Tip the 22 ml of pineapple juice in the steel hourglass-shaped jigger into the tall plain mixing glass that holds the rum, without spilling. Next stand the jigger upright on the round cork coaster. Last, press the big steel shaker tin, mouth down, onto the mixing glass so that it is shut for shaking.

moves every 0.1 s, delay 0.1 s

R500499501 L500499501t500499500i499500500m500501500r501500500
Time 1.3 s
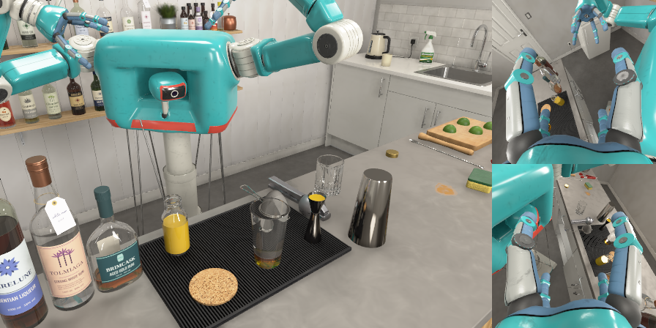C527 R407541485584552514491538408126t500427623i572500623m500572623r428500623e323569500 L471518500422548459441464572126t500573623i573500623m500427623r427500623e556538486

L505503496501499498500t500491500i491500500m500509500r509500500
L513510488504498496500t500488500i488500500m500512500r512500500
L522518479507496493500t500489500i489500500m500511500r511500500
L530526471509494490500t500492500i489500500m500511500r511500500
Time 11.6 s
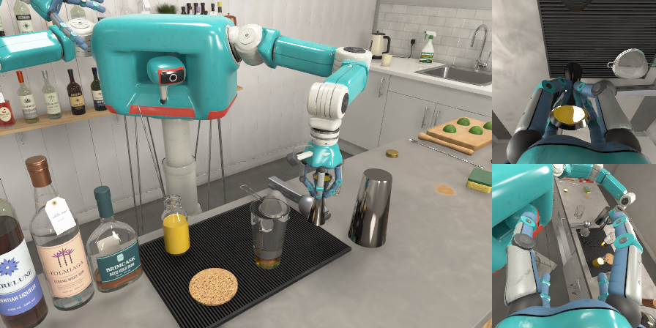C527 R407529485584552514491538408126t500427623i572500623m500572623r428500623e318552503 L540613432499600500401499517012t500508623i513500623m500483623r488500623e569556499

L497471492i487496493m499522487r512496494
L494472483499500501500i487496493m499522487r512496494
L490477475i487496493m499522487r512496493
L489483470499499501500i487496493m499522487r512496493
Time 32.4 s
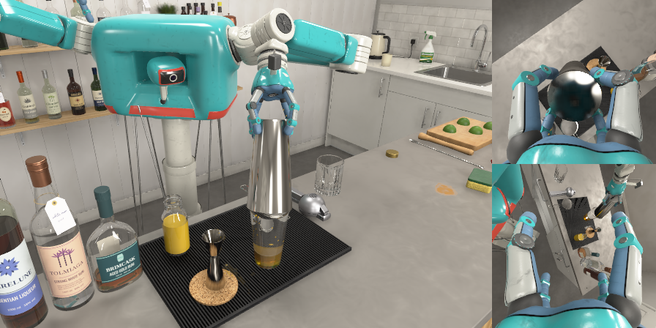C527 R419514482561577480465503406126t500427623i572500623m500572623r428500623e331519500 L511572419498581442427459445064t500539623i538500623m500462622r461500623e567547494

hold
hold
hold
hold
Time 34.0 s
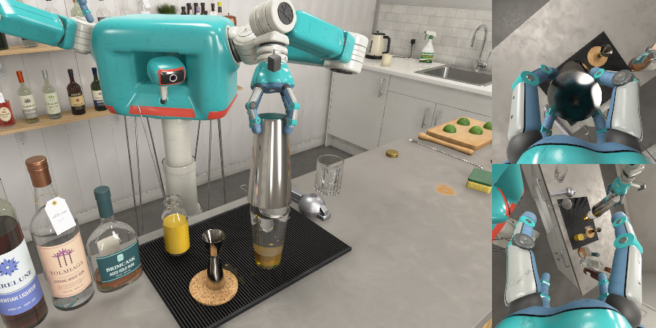C527 R419514482561577480465503406126t500427623i572500623m500572623r428500623e331519500 L511570419500590457427471439064t500539623i538500623m500462622r461500623e562546489

L501506500i477502493m501522495r523502494
L501507500i477502493m501522494r523502494
L501506501i477502493m501522494r523502494
L500504500i477502493m501522494r523502494
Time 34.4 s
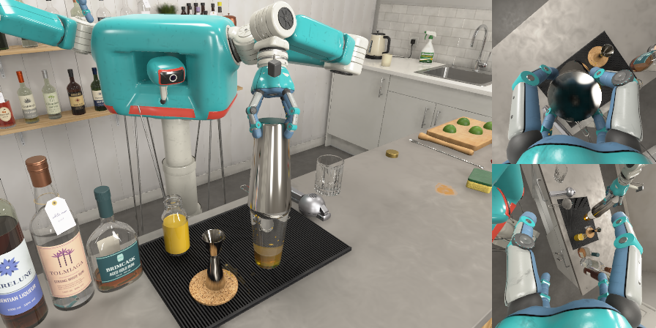C527 R419514482561577480465503406126t500427623i572500623m500572623r428500623e331519500 L512573419500590457427471439064t500539623i538500623m500462623r461500623e562547489

L500502497i477502493m501522494r523502494
L500501495i477502493m501522494r523502494
L499500493501500500500i477502493m501522494r523502494
L500500492504500500500i477502493m501522494r523502494
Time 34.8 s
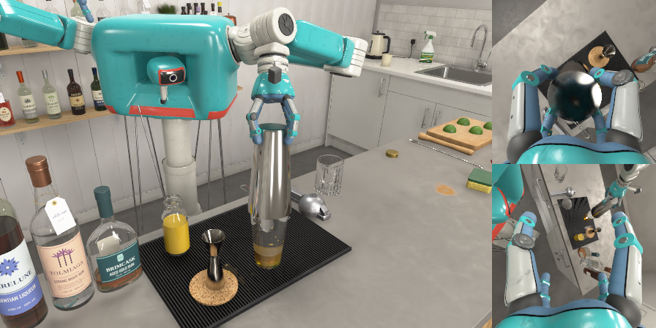C527 R419514482561577480465503406126t500427623i572500623m500572623r428500623e331519500 L512575417500590457427471439064t500539623i538500623m500462623r461500623e562548489

L500500492506500500500i477502493m501522494r523502494
L500500492506499500500i477502493m501522494r523502494
L499500493506500500500i477502493m501522494r523502494
L500501496504500499500i477502493m501522494r523502494
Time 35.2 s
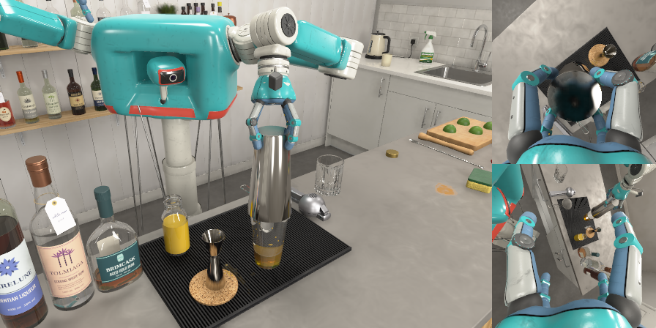C527 R419514483561577480465503406126t500427623i572500623m500572623r428500623e331519500 L511576414500593464427475437064t500539623i538500623m500462623r460500623e558548484

L500501499502500499500i477502493m501522494r523502494
L500500501501500500500i477502493m501522494r523502494
Li477502493m501522494r523503494
Li477503493m501522494r522503494
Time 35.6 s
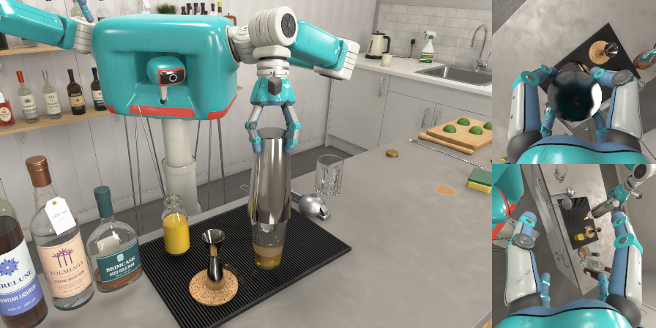C527 R419514483561577480465503406126t500427623i572500623m500572623r428500623e331519500 L511576413501595470426480435064t500539623i538500623m500462623r461500623e555548482

Li477503493m501522494r522503494
Li477503493m501522494r523503494
L501502501i477503493m501522494r523503494
L501505501i477503493m501522494r523503494
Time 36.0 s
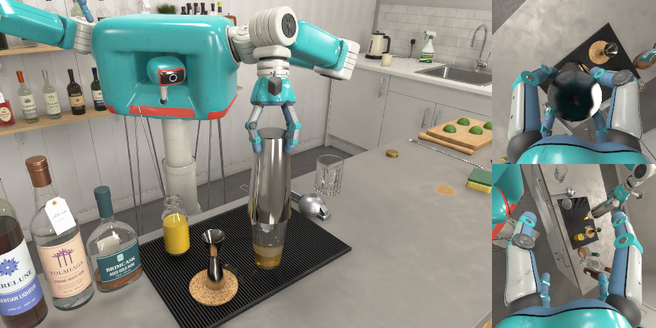C527 R419514483561577480465503406126t500427623i572500623m500572623r428500623e331519500 L511576413500595470427480435064t500539623i538500623m500462623r461500623e555548482

L501507501i477503493m501522494r522503494
L501509501i477503493m502521494r522503494
L501511501i477503493m502521494r522503494
L501513500i477503493m502521494r522503494
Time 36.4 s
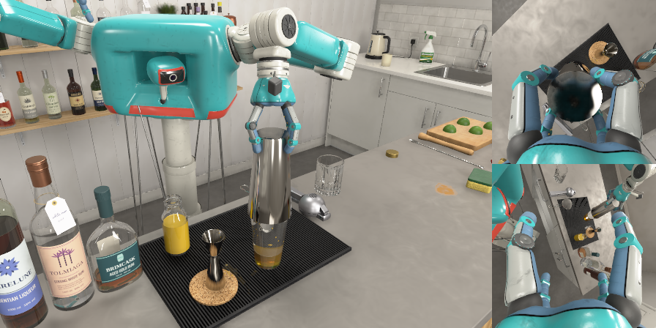C527 R419514483561577480465503406126t500427623i572500623m500572623r428500623e331519500 L511576413500595469427479436064t500540623i538500623m500462623r461500622e556548482

L501516500
L501518500
L501519500
L501521500
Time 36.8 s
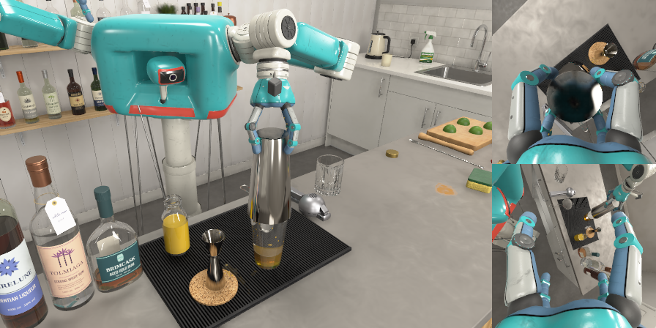C527 R418514483561576480465503406126t500427623i572500623m500572623r428500623e331519500 L511577413500595468427478436064t500540623i538500622m500462622r461500622e556548483

L502523500
L502499499501500500500
hold
hold
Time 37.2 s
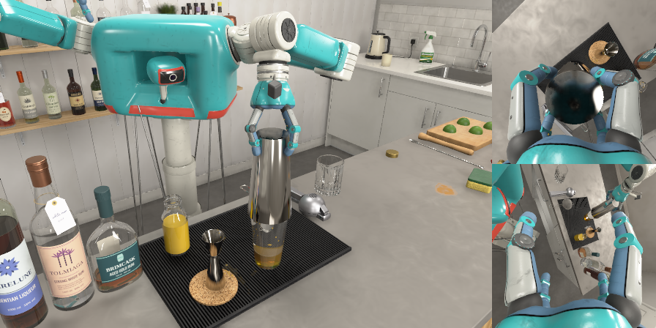C527 R418514483561577480465503406126t500427623i572500623m500572623r428500623e331519500 L511577413500595469427479435065t500540623i539500622m500462622r461500622e556548483

Lt500484496m500522494r522500494
hold
hold
hold
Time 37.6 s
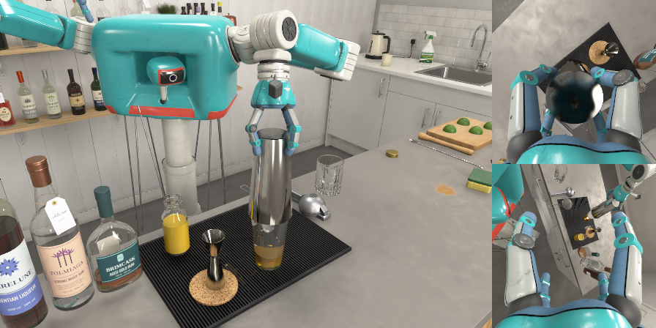C527 R419514483561577480465503406126t500427623i572500623m500572623r428500623e331519500 L511577413500595469427479435065t500540623i539500622m500462622r461500622e556548482

L500497501500500500500
L500496502
L500495502
L500494501
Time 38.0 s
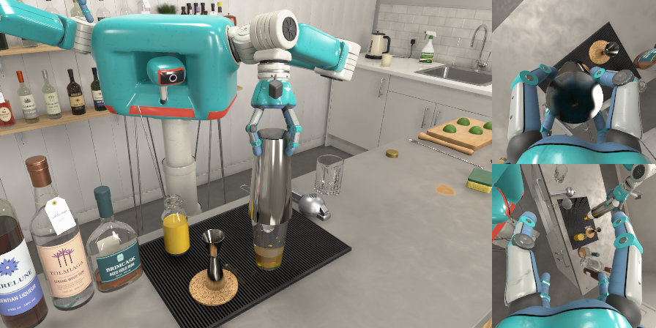C527 R419514482561577480465503406126t500427623i572500623m500572623r428500623e331519500 L511577413500595470427480435065t500540623i539500622m500462622r461500622e556548482

hold
hold
hold
hold
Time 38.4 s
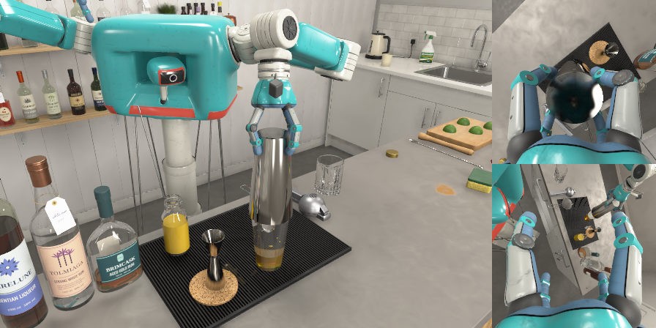C527 R419514482561577480465503406126t500427623i572500623m500572623r428500623e331519500 L511577412500595470427479435065t500540623i539500622m500462622r461500622e556548482

hold
R500499502
hold
L500499502
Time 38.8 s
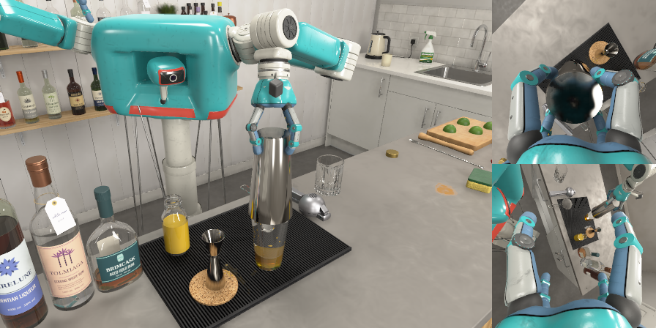C527 R419514482561577480465503406126t500427623i572500623m500572623r428500623e331519500 L511577412500595469427479435065t500540623i539500622m500462622r461500622e556548482

L500501502
hold
hold
L500499502
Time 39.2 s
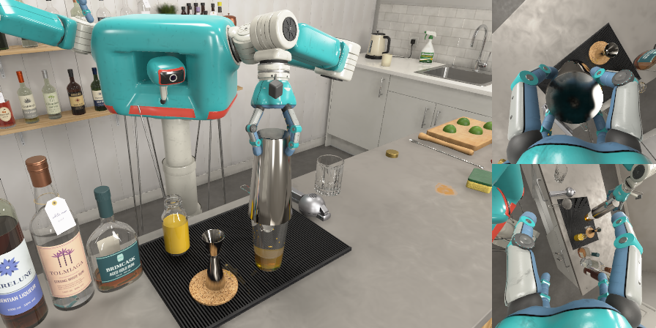C527 R419514482561577480465503406126t500427623i572500623m500572623r428500623e331519500 L511577412500595469427479435065t500540623i539500622m500462622r461500622e556548482

hold
hold
hold
Lt500492499i487500498m499512498r512500498
